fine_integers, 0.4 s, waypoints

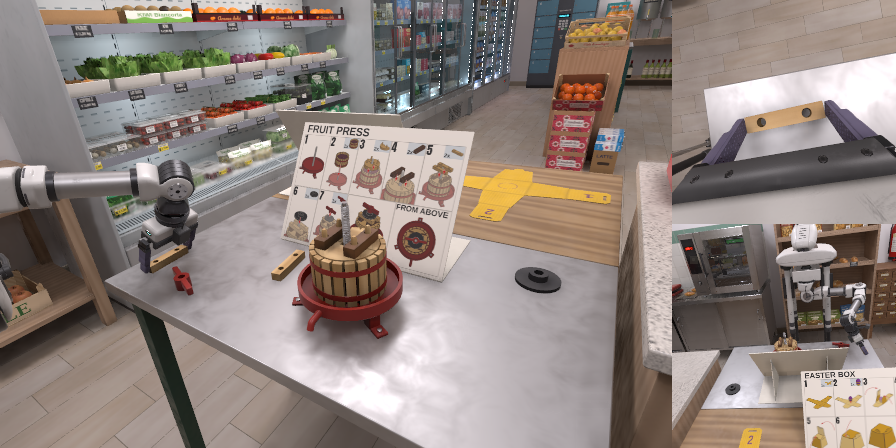R 621 329 20, -5 47 -88, 100 9 0, 108. Camera 241 -484 449, 71 56 -43, 59 -80 -7
62069,32945,2006,-18456,-20272,-4557,10788

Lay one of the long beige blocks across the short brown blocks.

62075,32915,2039,-18464,-20273,-4564,8988
